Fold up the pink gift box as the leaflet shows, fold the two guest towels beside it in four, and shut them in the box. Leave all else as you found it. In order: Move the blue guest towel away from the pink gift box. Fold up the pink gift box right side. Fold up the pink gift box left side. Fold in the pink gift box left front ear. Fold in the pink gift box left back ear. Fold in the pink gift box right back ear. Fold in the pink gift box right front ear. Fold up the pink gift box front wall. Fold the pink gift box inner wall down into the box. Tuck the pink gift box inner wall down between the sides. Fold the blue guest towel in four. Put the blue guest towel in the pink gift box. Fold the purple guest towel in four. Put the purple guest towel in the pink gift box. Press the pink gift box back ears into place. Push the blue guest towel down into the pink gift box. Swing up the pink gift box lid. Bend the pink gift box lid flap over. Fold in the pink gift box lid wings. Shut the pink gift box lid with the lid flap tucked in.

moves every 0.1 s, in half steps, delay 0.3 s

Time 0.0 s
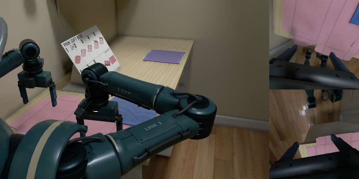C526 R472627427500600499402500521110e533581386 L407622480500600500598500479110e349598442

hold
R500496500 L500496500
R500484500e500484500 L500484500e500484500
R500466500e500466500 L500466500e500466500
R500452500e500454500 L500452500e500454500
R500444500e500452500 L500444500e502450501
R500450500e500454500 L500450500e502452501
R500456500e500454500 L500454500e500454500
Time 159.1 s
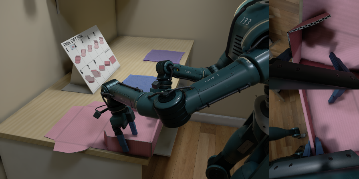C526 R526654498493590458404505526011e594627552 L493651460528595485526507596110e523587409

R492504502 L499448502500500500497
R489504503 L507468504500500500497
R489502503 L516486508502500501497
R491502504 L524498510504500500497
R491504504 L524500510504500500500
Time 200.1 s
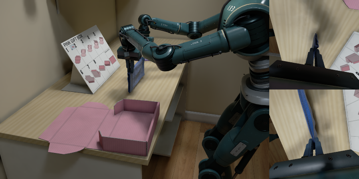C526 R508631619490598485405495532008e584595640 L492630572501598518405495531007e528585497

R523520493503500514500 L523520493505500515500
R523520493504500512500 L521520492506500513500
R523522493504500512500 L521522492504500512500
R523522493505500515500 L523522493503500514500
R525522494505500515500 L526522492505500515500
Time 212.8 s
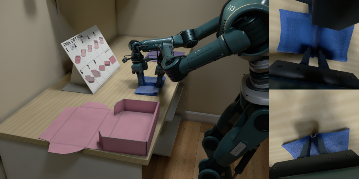C526 R507657593517598495530500595021e570599613 L528655587483598506530499595021e539601508

hold
hold
hold
R499504502500500500494 L501504498500500500497
hold
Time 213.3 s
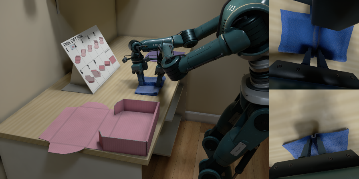C526 R507657593517598495530500595020e570599613 L528655587483598506530500595019e539600508

L501506498498500499497
hold
hold
hold
R500504500502500501495 L501504498501500498497
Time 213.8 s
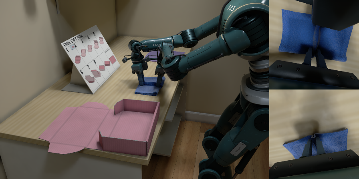C526 R507657593517598495530500595015e570599613 L527655587483598505530500595015e539600508

L501504498500500500497
L501504498498500499497
hold
hold
hold
R499504502500500500495 L502506501501500498497
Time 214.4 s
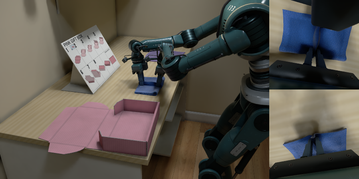C526 R507656593516599495530500596012e570599613 L527655587483598505530500595012e539600508

hold
hold
hold
R499506502500500500495 L503504499498500499497
hold
hold
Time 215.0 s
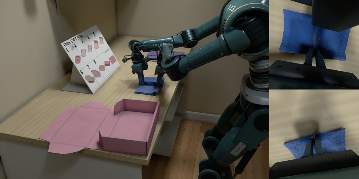C526 R507656593517598495529500596009e570599613 L527655587483598506530499595011e539600508

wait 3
R499496502 L503496499
R499486502 L501486498
R500478500 L500478500
R500474500 L500476500
R500474500 L500476500
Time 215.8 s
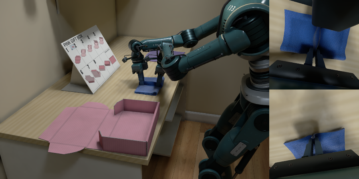C526 R507655593517598495529500596008e570599614 L527654587483598505530500595009e538599508

R500474500 L500474500
R502470497 L504468498
R509462493 L508462495500498500500
R511458493e500490519 L510460495
R510458495500498500500e497482524 L510460495
